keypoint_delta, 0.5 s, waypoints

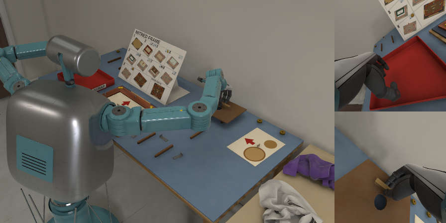R 282 912 1354, 0 100 0, 73 0 68, 9, tips 15 35 124, 24 58 125, 7 59 125. L -503 891 1618, 0 100 0, -50 0 -87, 27, tips 16 -17 106, 16 -77 108, 6 -43 74. Base. Camera 973, 0 58 81, 100 0 0

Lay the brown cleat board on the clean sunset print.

R492302501507501505494501494t502521492i498489496m499491496 L500500500499500500500500500t500500500i499500500m500500499 B500500500
